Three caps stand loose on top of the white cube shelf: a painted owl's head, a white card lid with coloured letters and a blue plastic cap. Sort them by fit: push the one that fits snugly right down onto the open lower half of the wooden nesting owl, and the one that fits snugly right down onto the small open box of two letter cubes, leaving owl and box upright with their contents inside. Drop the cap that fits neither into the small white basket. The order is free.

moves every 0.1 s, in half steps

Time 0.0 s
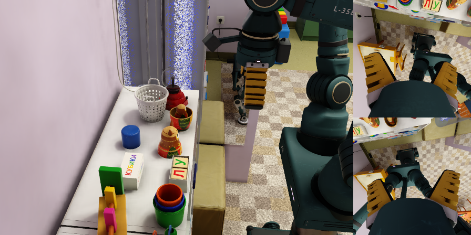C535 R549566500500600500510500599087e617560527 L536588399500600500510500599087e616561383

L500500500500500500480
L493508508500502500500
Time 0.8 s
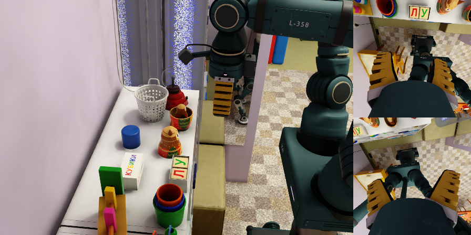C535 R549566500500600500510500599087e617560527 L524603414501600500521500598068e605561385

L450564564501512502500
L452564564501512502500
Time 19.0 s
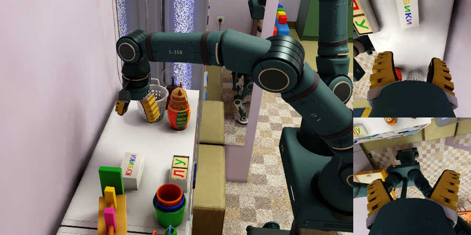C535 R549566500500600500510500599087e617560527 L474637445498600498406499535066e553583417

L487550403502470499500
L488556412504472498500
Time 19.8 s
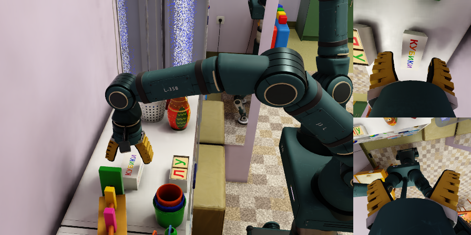C535 R549566500500600500510500599087e617560527 L470652423500600500401500510066e551585406

hold
L500514500500500500495
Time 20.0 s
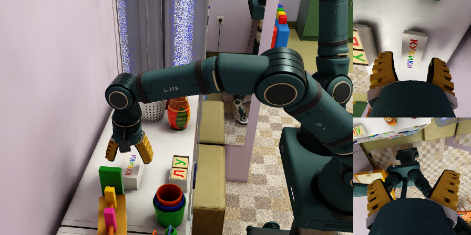C535 R549566500500600500510500599087e617560527 L470652423500600500401500511066e551585406

L501528502
L500540500
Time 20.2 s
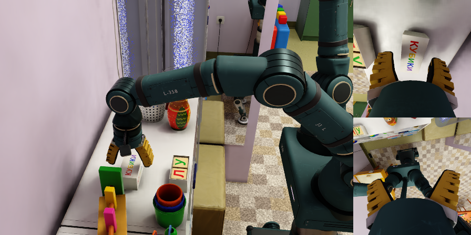C535 R549566500500600500510500599087e617560527 L471656423500600500401500510066e551585406

L500540500
L500536500
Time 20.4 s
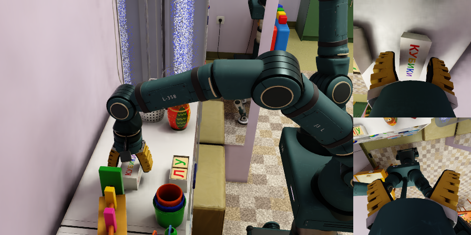C535 R549566500500600500510500599087e617560527 L470659423500600500401500510062e550586406

L500528500
L500516500
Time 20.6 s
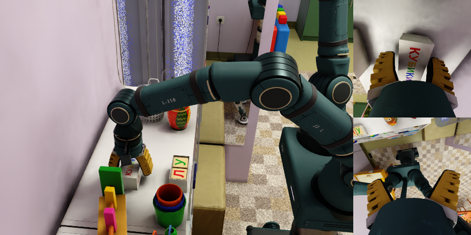C535 R549566500500600500510500599087e617560527 L470663423500600500401500510062e549587407

hold
hold
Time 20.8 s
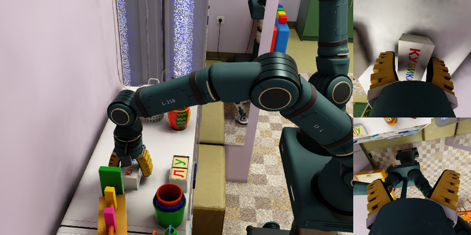C535 R549566500500600500510500599087e617560527 L470663423500600500401500510062e549587407

L500500500500500500481
hold
